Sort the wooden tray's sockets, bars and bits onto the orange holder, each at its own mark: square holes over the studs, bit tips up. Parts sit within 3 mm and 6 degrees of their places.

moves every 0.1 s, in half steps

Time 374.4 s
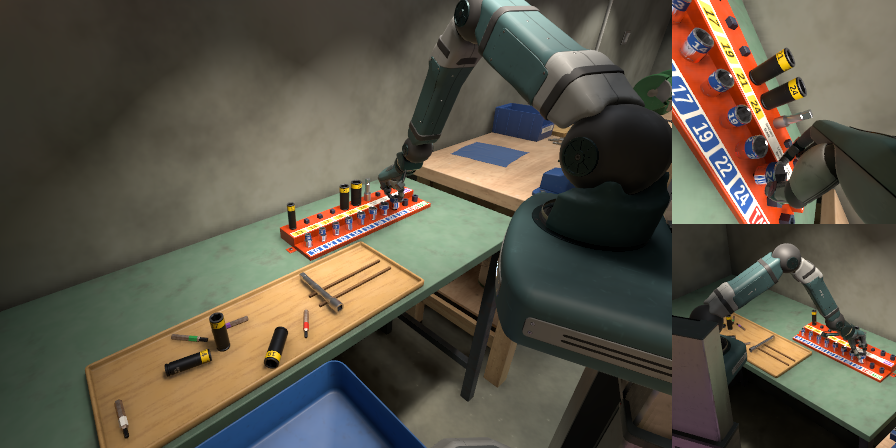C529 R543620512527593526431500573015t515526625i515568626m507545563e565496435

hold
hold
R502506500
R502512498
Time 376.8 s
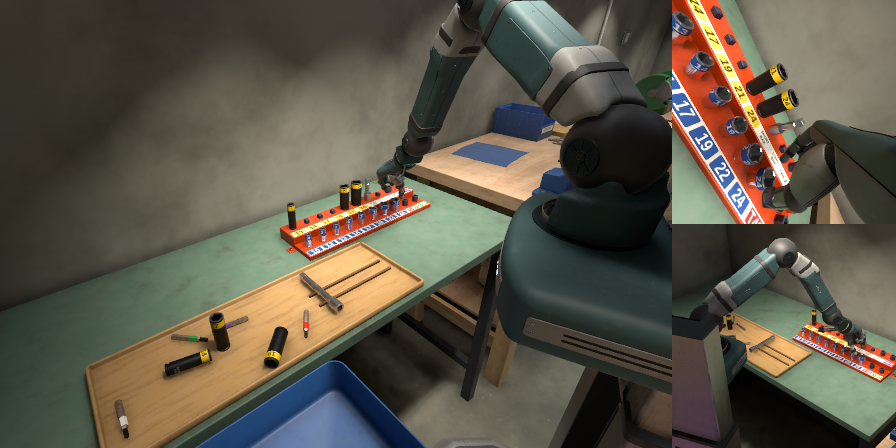C529 R540614508526593526430499572025t515519625i515575626m507543574e564491432

R459468446498492502500
R456480440497492503500
R453486437497490503500
R453490435497490503500
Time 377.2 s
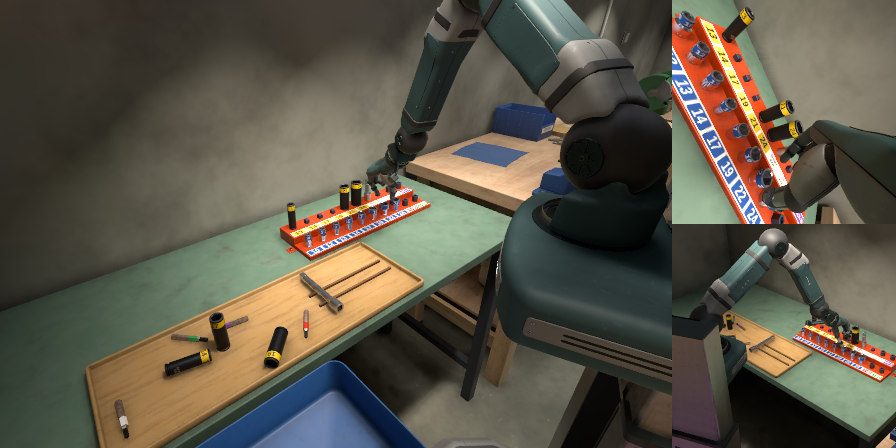C529 R531609495523594527426499567025t515519625i515575626m507543574e561483425

R453492437497490503500
R450494433497488503500
R445494426497486503500
R439494419497486503500
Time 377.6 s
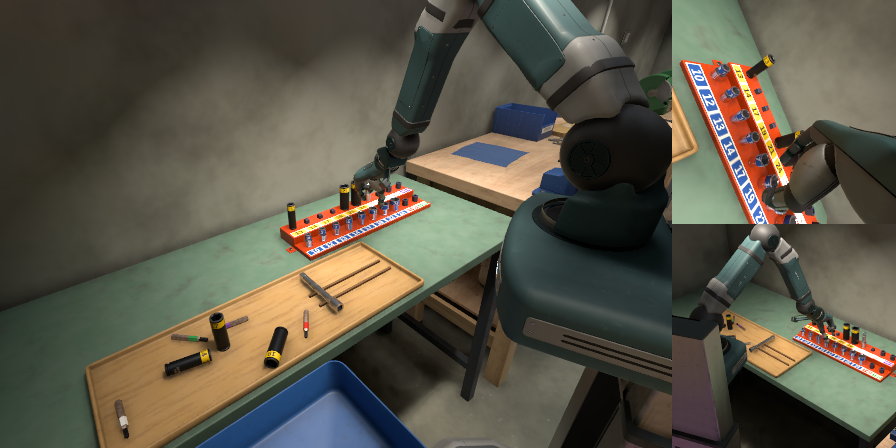C529 R520608481519595527420499560025t515519625i515575626m507543574e556479419

R436494414497484503500
R435494412497484503500
R433494410495482503500
R432494409495482503500
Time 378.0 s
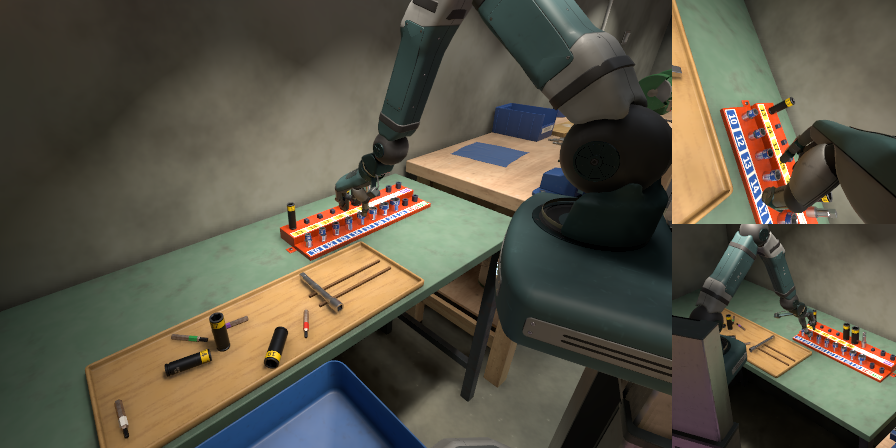C529 R507606462514595526413499550025t515519625i515575626m507543574e550475411

R432494409495482503500
R432494409494480501500
R430494409494480501500
R430494409497480503500
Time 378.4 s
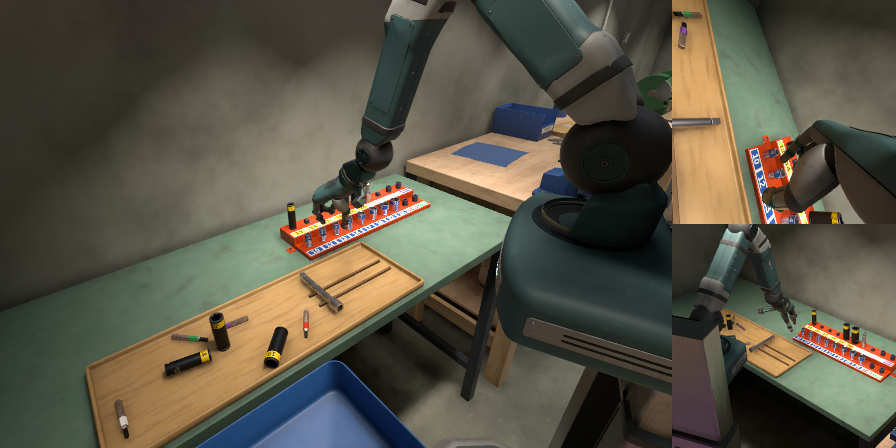C529 R493605444509596525407499537025t515519625i515575626m507543574e544473402

R432494407497480503500
R432494407494480501500
R432492407494480501500
R432492407494480501500
